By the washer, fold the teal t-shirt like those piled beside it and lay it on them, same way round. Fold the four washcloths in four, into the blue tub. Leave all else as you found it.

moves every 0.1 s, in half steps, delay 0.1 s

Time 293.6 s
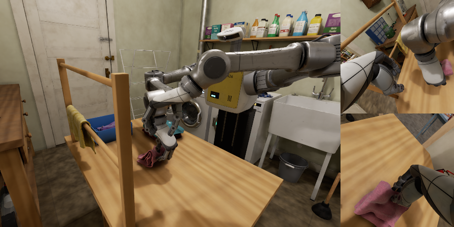C520 R495599394470593523574537444010t515532635i526556636m507559637r489553632e479537480 L497556361492600501599508485034t514475634i525424635m506424636r488423631e612499368

R482442518498506500500t502522493
R476438519498506498500t502522493
R471436523500506496500t502522494
R467436527500506498500t502522494
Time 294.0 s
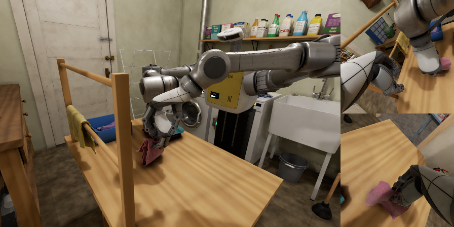C520 R490585398472593523572536440010t515532635i526557636m507559637r489553632e474528486 L497556361492600501599508485034t514475634i525424635m506424636r488423631e612499368

R463440529498508498500t502522493
R461448531498508498500t502522493m499491496
R459454533498506498500t502522493
R457458535498504498500t502522493
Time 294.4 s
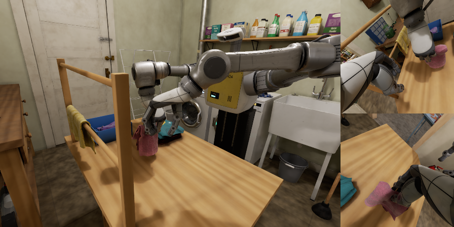C520 R482574404475594522569534436009t515532635i526557636m506559637r489553632e469523493 L497556361492600501599508485034t514475634i525424635m506424636r488423631e613499368

R455460537498504498500t502522494
R453462539498506498500t502522494e481480534
R451464539t502522494
R449466541498504498500t502522493i496487495
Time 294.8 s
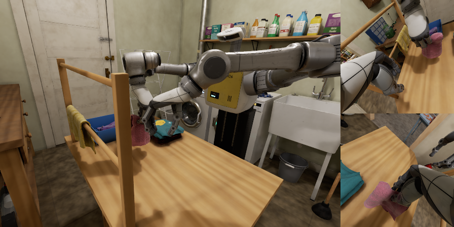C520 R473566410477595522568532434009t515532635i526557636m506559637r489553632e466520500 L497556361492600501599508485034t514475634i525424635m506424636r488423631e613499368

R449470543498504496500t502522493
R447472543498504496500t502522493i496486495
R447474543498504498500t502522493
R449478541500504498500t502522493
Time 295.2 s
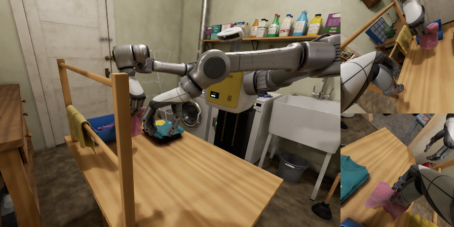C520 R461560420480596520567529431009t516533635i526557637m506559637r489552632e461517511 L497556361492600501599508485034t514475634i525424635m506424636r488423631e612499368

R451482541500504498500t502522493e491492526
R451486539498504500500t502522493e491492526
R453486537498504500500t502522493
R457490537t502522494
